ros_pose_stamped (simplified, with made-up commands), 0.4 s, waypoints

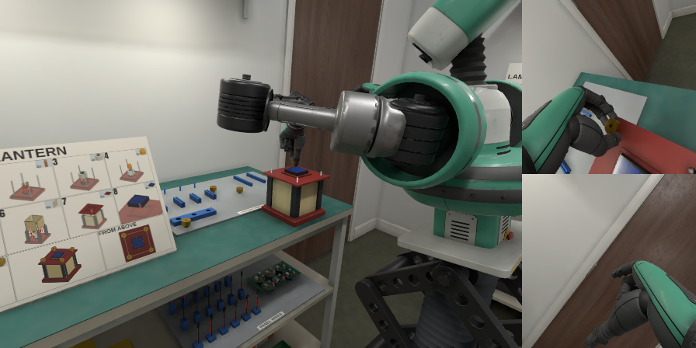R 564 -382 329, 65 0 -76, 76 -1 65, 72, tips 16 -12 123, 15 106 123, 6 44 74, -10 40 66, -21 39 59. L 501 20 160, -1 0 -100, -81 59 1, 18, tips 16 -29 124, 24 -63 125, 5 -61 125, -10 -43 56, -22 -42 51. Base. Camera -177 728 416, 74 -61 -30, -63 -78 4
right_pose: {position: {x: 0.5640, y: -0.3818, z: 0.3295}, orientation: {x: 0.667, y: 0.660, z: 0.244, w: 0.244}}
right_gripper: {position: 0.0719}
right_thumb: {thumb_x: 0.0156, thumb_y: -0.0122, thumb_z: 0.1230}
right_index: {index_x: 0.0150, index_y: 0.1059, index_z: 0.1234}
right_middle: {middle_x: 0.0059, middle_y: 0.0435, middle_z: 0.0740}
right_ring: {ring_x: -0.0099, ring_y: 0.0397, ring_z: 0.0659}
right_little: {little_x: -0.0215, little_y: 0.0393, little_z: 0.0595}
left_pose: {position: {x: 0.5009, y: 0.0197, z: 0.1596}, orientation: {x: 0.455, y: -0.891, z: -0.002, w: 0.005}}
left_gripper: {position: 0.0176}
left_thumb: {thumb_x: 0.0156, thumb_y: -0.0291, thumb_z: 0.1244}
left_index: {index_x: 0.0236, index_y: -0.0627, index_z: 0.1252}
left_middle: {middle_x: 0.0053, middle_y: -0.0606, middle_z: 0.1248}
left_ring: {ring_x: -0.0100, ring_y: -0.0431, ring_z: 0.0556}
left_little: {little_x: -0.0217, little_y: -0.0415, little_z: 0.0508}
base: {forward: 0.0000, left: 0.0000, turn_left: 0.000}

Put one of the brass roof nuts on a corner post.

right_pose: {position: {x: 0.5638, y: -0.3821, z: 0.3295}, orientation: {x: 0.667, y: 0.660, z: 0.244, w: 0.244}}
right_gripper: {position: 0.0717}
right_thumb: {thumb_x: 0.0156, thumb_y: -0.0124, thumb_z: 0.1231}
right_middle: {middle_x: 0.0059, middle_y: 0.0435, middle_z: 0.0739}
right_little: {little_x: -0.0213, little_y: 0.0394, little_z: 0.0594}
left_pose: {position: {x: 0.5012, y: 0.0193, z: 0.1613}, orientation: {x: 0.095, y: -0.995, z: 0.003, w: 0.005}}
left_gripper: {position: 0.0026}
left_thumb: {thumb_x: 0.0149, thumb_y: -0.0432, thumb_z: 0.1203}
left_index: {index_x: 0.0229, index_y: -0.0575, index_z: 0.1236}
left_middle: {middle_x: 0.0053, middle_y: -0.0487, middle_z: 0.1193}
left_ring: {ring_x: -0.0104, ring_y: -0.0427, ring_z: 0.0557}
left_little: {little_x: -0.0213, little_y: -0.0413, little_z: 0.0509}
base: {forward: -0.0001, left: 0.0000, turn_left: 0.000}
